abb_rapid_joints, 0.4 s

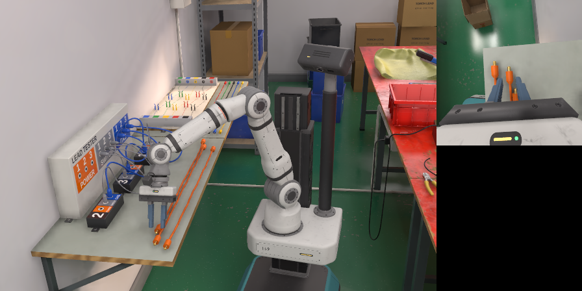R joints 43 13 98 24 55 -63, 508 -316 58, 42 6 -91, 15 -99 0, 27. Torso joints 228. Base. Camera 1663 315 897, -86 -31 -41, -31 95 -5
MoveAbsJ [42.9,12.9,98.5,23.7,54.9,-62.7], vmax, fine, tool0;
g_MoveTo 27.5;
Set_torso [227.8];
Set_base [0.0,0.0,0.0];

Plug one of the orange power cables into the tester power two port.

MoveAbsJ [41.9,16.0,101.2,25.5,49.4,-65.3], vmax, fine, tool0;
Set_base [-0.1,0.0,0.0];
